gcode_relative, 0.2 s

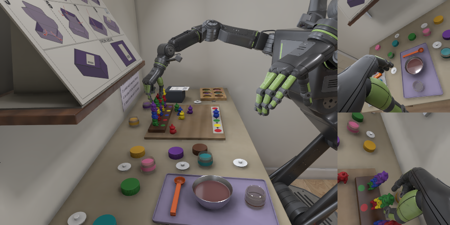R 643 -156 141, -5 -1 -100, 84 54 -4, 22, tips 15 21 124, 16 73 125, 6 43 74, -10 41 65, -21 39 58. L 398 400 273, 0 0 -100, -100 0 0, 96, tips 15 12 123, 21 -106 124, 4 -106 125, -13 -107 122, -28 -104 102. Base. Camera 714 834 458, -12 -92 -37, -99 15 -6

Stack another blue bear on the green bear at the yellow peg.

T1 G91 G1 X-6.5 Y-3.7 Z22.5 A0.0 B-0.2 C3.2 S22.1
T1 M100 (middle) 0.1 -0.5 0.9
T1 M100 (ring) 0.0 -1.0 0.3
